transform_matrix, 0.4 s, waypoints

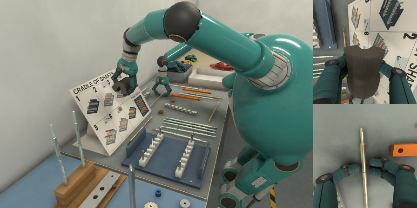R 585 -227 0, 1 -1 -100, -100 -1 -1, 19, tips 0 -19 129, 12 17 131, -12 17 130. L 581 255 219, 27 0 -96, 96 0 27, 25, tips 0 22 146, 12 -20 147, -12 -20 147. Base. Camera 128 962 554, 35 -83 -43, -92 -39 1
right matrix: 0.011 -1.000 0.015 0.585 -1.000 -0.011 -0.007 -0.227 0.007 -0.015 -1.000 0.000; gripper: 0.019; thumb: 0.000 -0.019 0.129; index: 0.012 0.017 0.131; middle: -0.012 0.017 0.130
left matrix: 0.000 0.963 0.270 0.581 1.000 0.000 0.003 0.255 0.003 0.270 -0.963 0.219; gripper: 0.025; thumb: 0.000 0.022 0.146; index: 0.012 -0.020 0.147; middle: -0.012 -0.020 0.147
base: 0.000 0.000 0.000

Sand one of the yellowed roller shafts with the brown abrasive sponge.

right matrix: -0.015 -1.000 0.014 0.585 -1.000 0.015 -0.007 -0.226 0.007 -0.014 -1.000 0.015; thumb: 0.000 -0.018 0.129; index: 0.012 0.018 0.130
left matrix: 0.000 0.962 0.273 0.580 1.000 -0.001 0.002 0.255 0.002 0.273 -0.962 0.219; gripper: 0.021; thumb: 0.000 0.020 0.146; index: 0.012 -0.018 0.146; middle: -0.012 -0.018 0.146
